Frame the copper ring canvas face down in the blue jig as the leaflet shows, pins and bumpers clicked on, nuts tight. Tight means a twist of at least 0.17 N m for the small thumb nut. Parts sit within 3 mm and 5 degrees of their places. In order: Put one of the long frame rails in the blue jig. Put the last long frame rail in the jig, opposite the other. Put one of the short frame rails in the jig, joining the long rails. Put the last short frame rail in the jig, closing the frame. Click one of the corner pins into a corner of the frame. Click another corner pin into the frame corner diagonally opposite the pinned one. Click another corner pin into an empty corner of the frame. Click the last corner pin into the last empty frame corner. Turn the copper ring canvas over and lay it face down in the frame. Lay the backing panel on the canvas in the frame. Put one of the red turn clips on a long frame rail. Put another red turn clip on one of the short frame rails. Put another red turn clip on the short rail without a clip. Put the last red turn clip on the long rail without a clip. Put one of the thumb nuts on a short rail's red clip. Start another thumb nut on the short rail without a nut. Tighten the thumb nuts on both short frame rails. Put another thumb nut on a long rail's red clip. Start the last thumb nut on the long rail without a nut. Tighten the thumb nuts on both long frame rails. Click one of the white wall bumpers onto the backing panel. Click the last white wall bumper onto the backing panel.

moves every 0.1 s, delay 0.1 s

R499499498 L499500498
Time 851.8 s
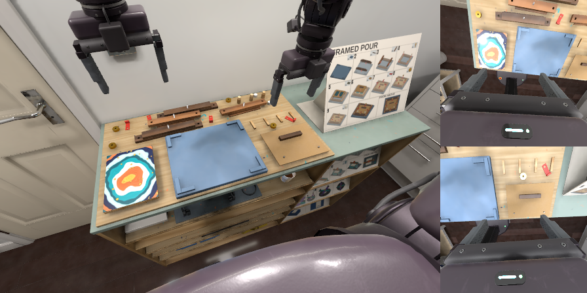C551 R549581356500600500594500535110e590501292 L455558337500600500594500535110e438492259

R499497498 L499497498
R500490498e498491502 L499491498e502493503
R500482499e498482503 L500483498e501484503
R499476498e497478503 L500477498e502479502
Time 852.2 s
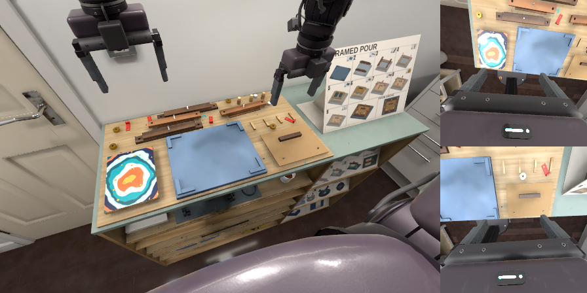C551 R549581356500600500594500535110e590502292 L455557337500600500594500535110e438493259

R499473498e496477502 L499473498e506479502
R499473498e496477501 L499473498e506480502
R500478499e497479502 L500478498e503481503
R500480499e498480503 L499480498e502482503
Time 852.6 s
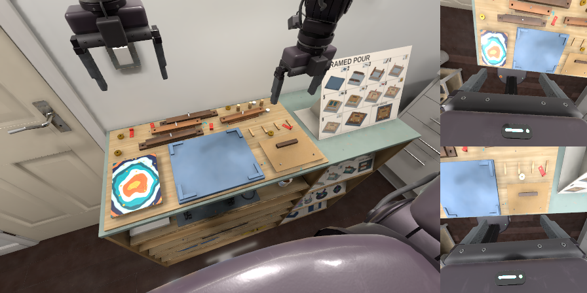C551 R549580356500600500594500535110e590502292 L455556337500600500594500534110e439493259

R499479499e498480503 L499480498e502482503
R499480498e498480503 L499481498e500482503
R499486498e499483504 L499487498e497484504
hold
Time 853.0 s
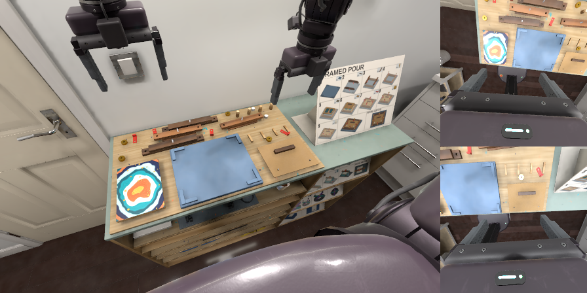C551 R549580356500600500594500535110e590502292 L455557337500600500594500535110e439493259

hold
hold
hold
hold
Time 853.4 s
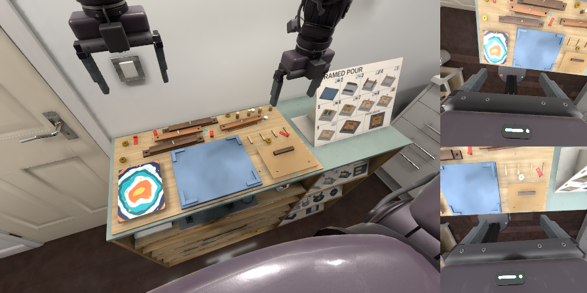C551 R549582356500600500594500535110e590501292 L455558337500600500594500535110e438492259

L492507490500505500500
L483518482500511500500
L474527474500517500500
L470533469500521499500
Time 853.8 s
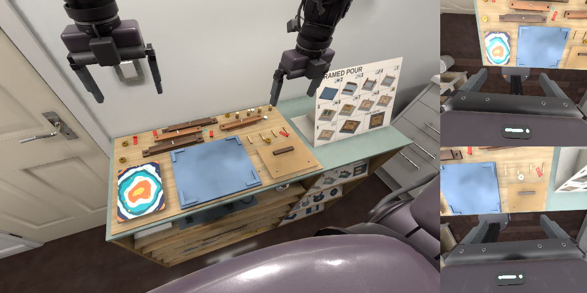C551 R549581356500600500594500535110e589501292 L450563332499600500597501524110e430492257

L469535467500522499500
L469535467500522500500e458511484
L470535468500523500500e460515485
L470536468500523500500e461519485
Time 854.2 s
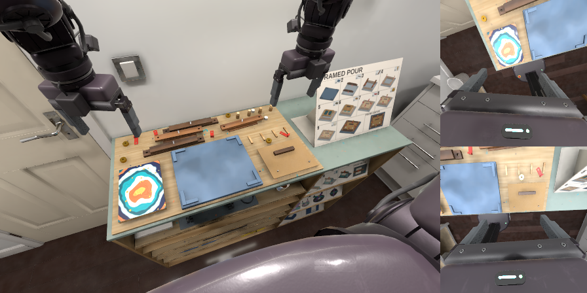C551 R549581356500600500594500535110e590501293 L437579319500600500599500489110e411495249

L469536468500522500500e463521483
L469535468500522500500e465524483
L469535467500522500500e467525481
L469536467500522500500e469528480
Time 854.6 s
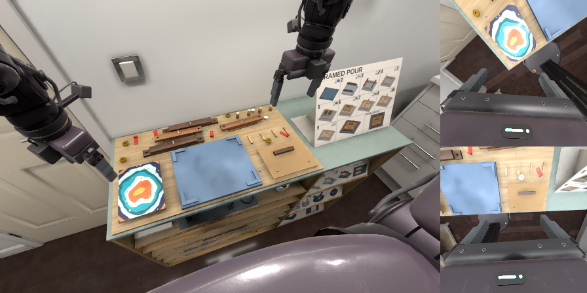C551 R549581356500600500594500535110e590501293 L424595305500600500590500456110e393504240

R500499498 L469536468500523501500e473527478
L469536468500522501500e475531476
L470535468500522500500e475536473
L470535468500523500500e478539471
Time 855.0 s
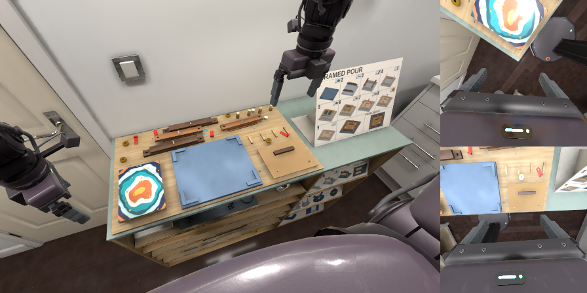C551 R550581356500600500594500535110e590501293 L410612292500600500570500428110e380517229

L470535469500523500500e482539469
L471534470500521501500e486542469
L476527475500517501500e491535472
L484519482500513501500e496523481
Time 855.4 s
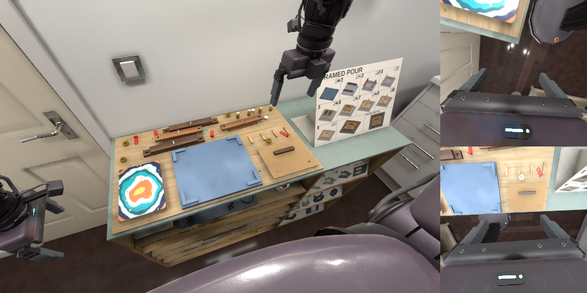C551 R550581356500600500594500535110e591501293 L398627279501600500543500410110e372535215

L492510490
L498502497500502500500
hold
hold
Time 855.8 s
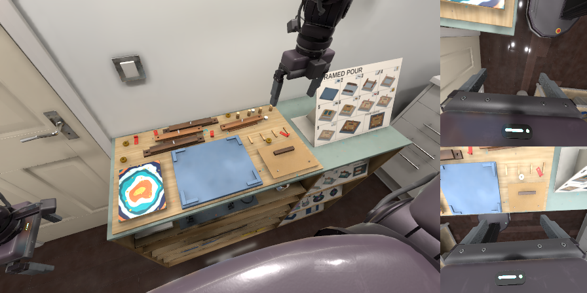C551 R549581356500600500594500535110e590501293 L394631276501600500534500406110e371542208

hold
hold
L501499498
L501498498
hold
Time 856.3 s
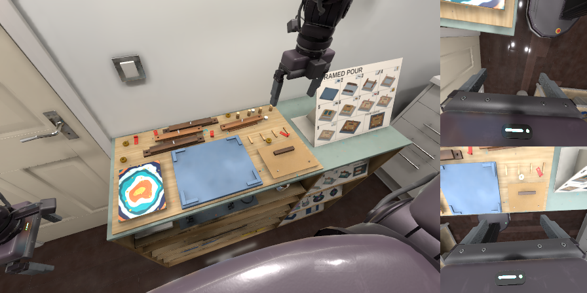C551 R550581356500600500594500535110e590501293 L394631275500600500534500406110e371542208

hold
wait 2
R503499499
R507499499501500500500
R512498499
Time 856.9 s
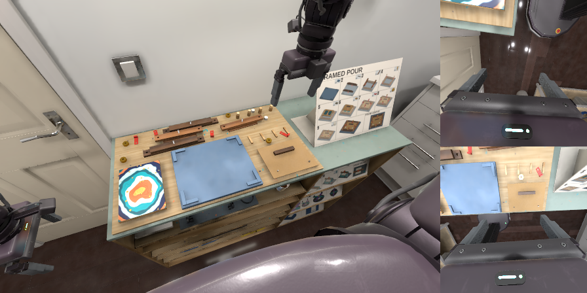C551 R550581356500600500594500535110e591501293 L394631275500600500535500406110e371542208

R517498499502501500500
R520498499e507500492
R524499498502501500500e508500490
R527499498502501500500e511502489
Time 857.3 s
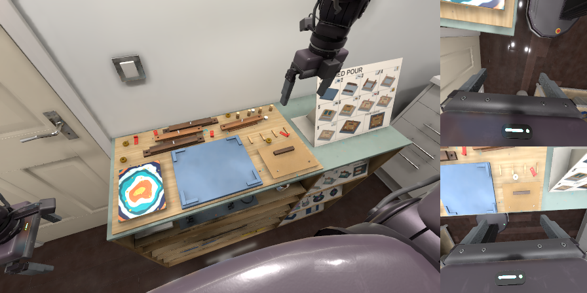C551 R558581356500600502594499534110e594502290 L394631275500600500535500406110e371542208

R529501496502501500500e513505488
R531503495502501500500e515506486
R532505493502500501500e516508485
R532507491502500501500e517510484
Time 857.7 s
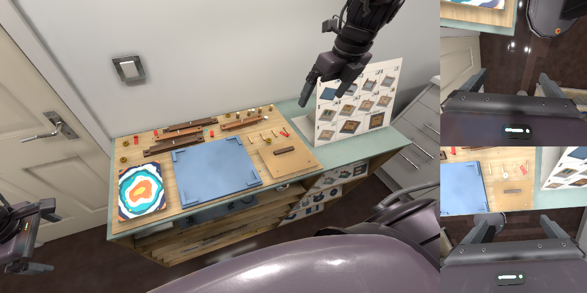C551 R569581355499600505595499532110e601504283 L394631275501600500535500406110e371542208

R530510489501499501500
R528514487501498502500
R525518486500497503500
R521521485500496503500
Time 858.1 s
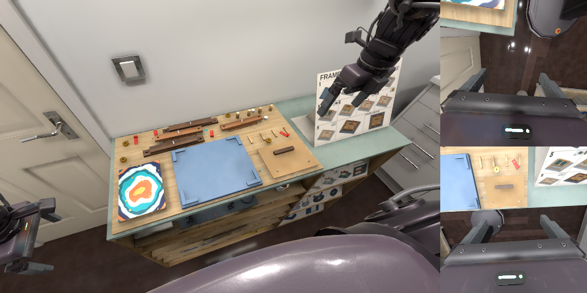C551 R583587351496600507594502535110e609510276 L394630275501600500535500406110e371542208

R516524485500495503500e517523489
R510527484499493504500e517528493
R503529484499491504500e515529495
R497530486499489504500e512529498 L500500499
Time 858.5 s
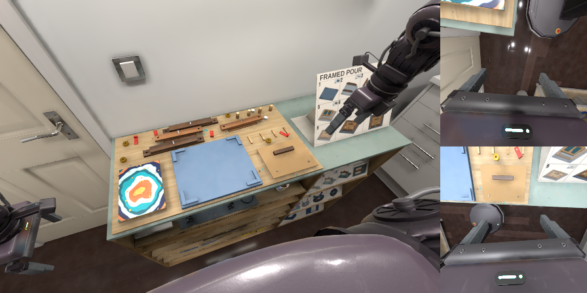C551 R589599344489599506590508543110e617521270 L394631276500600500535500406110e371542209

R491530487499487504500e510530502
R485530487499486504500e509531504
R481529488500485504500e507530505
R477527490500483503500e504528510
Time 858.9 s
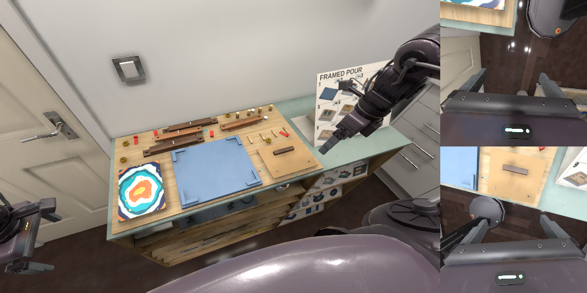C551 R584613339482598501578514560110e622533269 L394631276500600500535500406110e371542209

R473524491501481503500e501529514
R471522492501480502500e500527516
R471519493502479501500e497521518
R472516493502479501500e496517519
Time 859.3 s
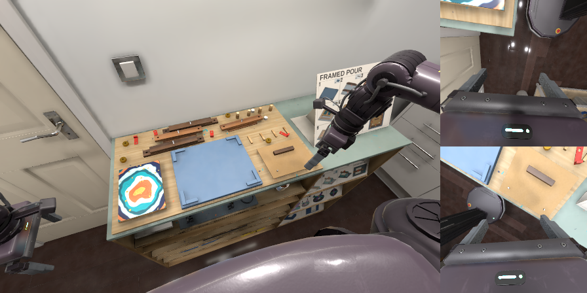C551 R574622336478598497560516579110e623545274 L394631276500600500535500406110e371542209

R473513494502479500500e494514520
R475510495503479499500e493511521
R477508495503479499500
R479506497504480498500
